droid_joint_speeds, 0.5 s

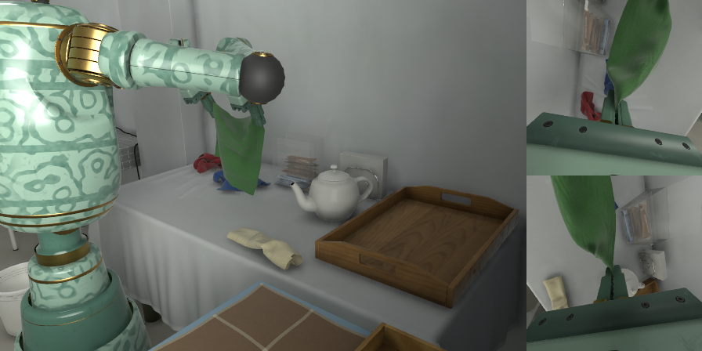R joints 77 59 -70 123 91 -97 2, 495 -241 273, 46 8 -89, 89 -3 46, 2. L joints 82 7 -77 99 90 -119 34, 498 -46 278, 46 -8 -88, -89 -1 -46, 2. Torso joints 346. Base. Camera -338 -1048 495, 68 66 -31, 68 -73 -5

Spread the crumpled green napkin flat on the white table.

[-0.12, -0.01, 0.00, -0.10, -0.30, 0.18, -0.13, 1.00, -0.08, 0.00, -0.04, -0.08, -0.29, 0.12, -0.14, 1.00, 0.000, 0.000, 0.000, 0.000]
